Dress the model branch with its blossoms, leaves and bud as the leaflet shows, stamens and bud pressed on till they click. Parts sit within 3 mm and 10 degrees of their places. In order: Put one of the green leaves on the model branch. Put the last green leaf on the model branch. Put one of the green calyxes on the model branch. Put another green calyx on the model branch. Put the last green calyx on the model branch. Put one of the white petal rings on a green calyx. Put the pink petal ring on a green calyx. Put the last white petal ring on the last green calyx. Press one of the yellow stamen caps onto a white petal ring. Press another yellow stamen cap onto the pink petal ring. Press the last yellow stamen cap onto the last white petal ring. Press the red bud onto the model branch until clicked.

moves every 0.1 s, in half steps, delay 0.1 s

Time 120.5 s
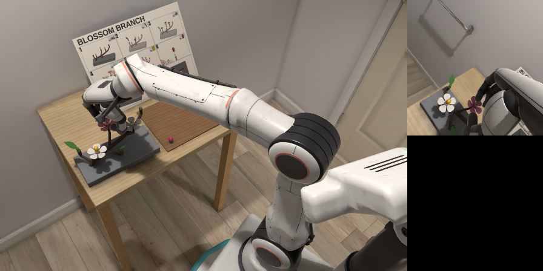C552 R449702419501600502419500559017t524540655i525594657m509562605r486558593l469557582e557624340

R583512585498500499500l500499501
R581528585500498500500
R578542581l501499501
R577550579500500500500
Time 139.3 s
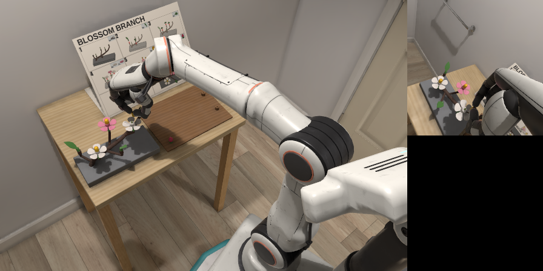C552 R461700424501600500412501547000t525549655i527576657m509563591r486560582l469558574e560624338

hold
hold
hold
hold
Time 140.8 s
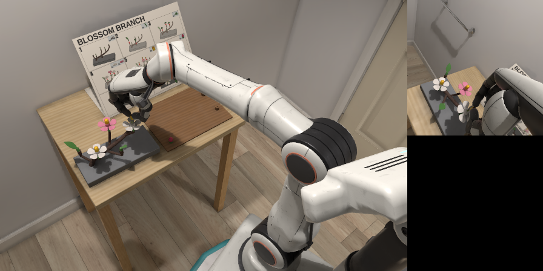C552 R460702422497600500412498547000t525549655i527576657m509563591r486560582l469558574e562624336

R499508497
R501506498
R501504498
R500502500
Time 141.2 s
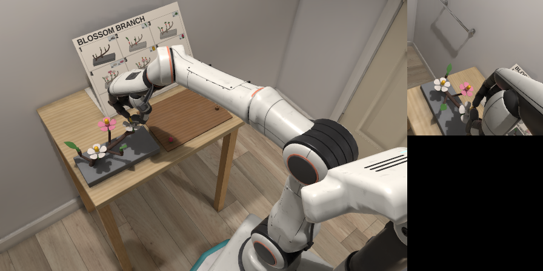C552 R460703422497600501412497547000t525549655i527576657m509563591r486560582l469558574e562624336

R500502500
R502504501
R502504501
R502504501
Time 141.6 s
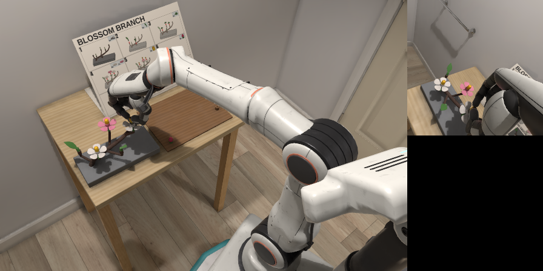C552 R459704422497600501412497547000t525549655i527576657m509563591r486560582l469558574e562624336

R503504499
R501504498
hold
hold
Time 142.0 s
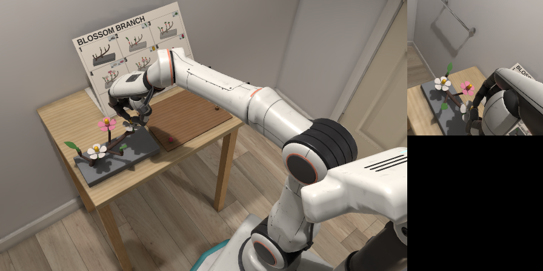C552 R459705422496600501412497547000t525549655i527576657m509563591r486560582l469558574e562624337

R502498501
hold
R502502501
R503508499
R503512499
R503514499
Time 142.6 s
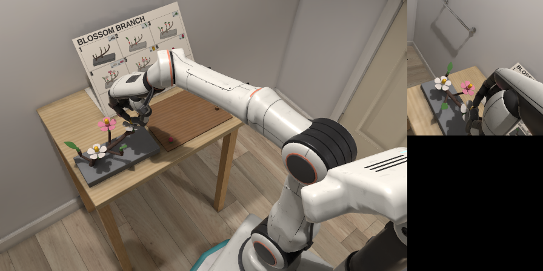C552 R459706422496600501412496547000t525549655i527576657m509563591r486560582l469558574e562624337

R501518498
R503518499
hold
R503516499
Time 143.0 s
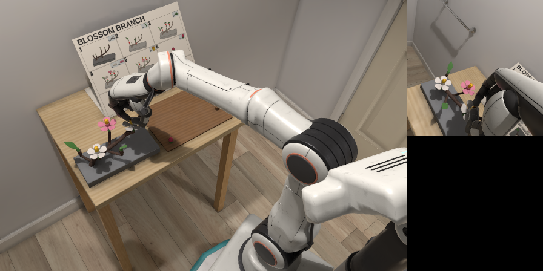C552 R459707422496600501412496547000t525549654i527577656m509563591r486560582l469558574e562624337

R503512499
R503504499
R503498499
R503492499
R502490501
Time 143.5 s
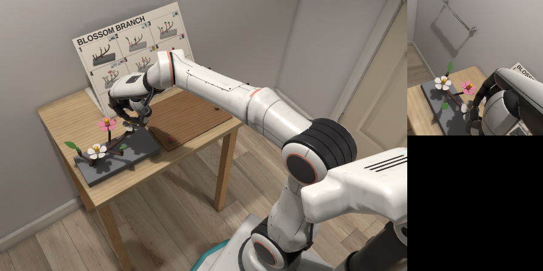C552 R459706422497600501412497547000t525550655i527577657m509563591r486560582l469558574e562624337

R502492501
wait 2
R502496501t500502498i500498499
R502498501t500500499i500501500
Rt500499500
Rt500498500i500502500
Rt500497500i500503500
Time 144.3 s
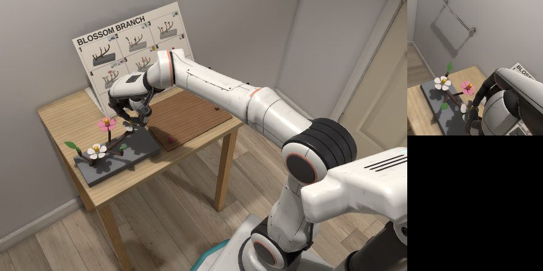C552 R459706422496600501412496547000t526549655i527577657m509563591r486560582l469558574e562624337

R503496499t500497500i500504500m500500501r500500501l500500501
R508488501t499493500i498511500m500499507r500500504l500499502
R521476508t499490500i498514500m500500509r500497508l501496505
R547466522t499493500m499500509l502496505
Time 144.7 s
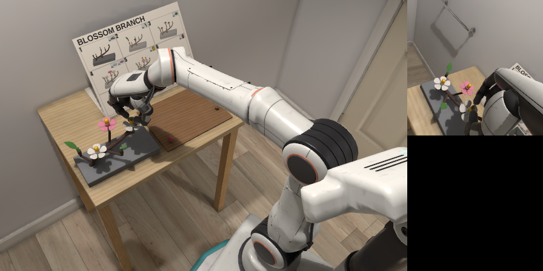C552 R461704422496600501412496547010t525543655i525586657m509562596r486560584l469557576e562624336

R572464536499498497500t499499500m499500507r500500504l501498504
R587480542t500501500r500500503l501500503
R588506544499498497500r500500503
R574550537499498497500m500500501l500500502
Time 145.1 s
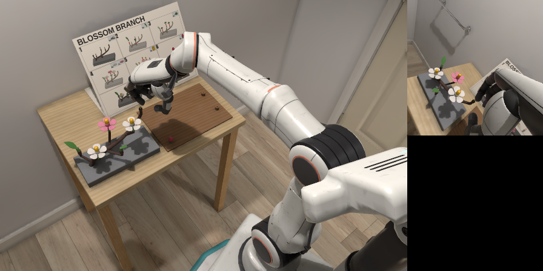C552 R476699430497600501411497546018t524539655i525594657m509562604r486558591l470554581e564624333

R554590527500498496500m500500501r500499502l500501502
R537618516500498496500
R522626509500498496500l500501502
R512612502
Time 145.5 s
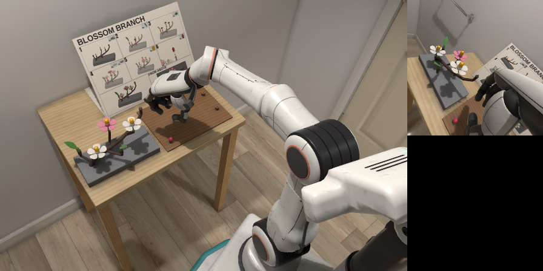C552 R487719435499600500411499545018t524539655i525594657m509562605r486557594l470555584e562624337

R506594500
R503566499
R501542498
R500518500502498501500
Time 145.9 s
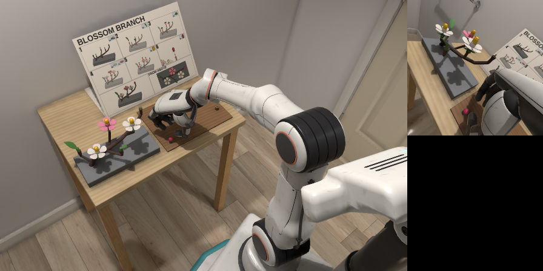C552 R488737436500600500410500545018t524539655i525594657m509562605r486557594l470555585e559624344

hold
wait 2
R501500498
hold
R501504498t500505499i500494499
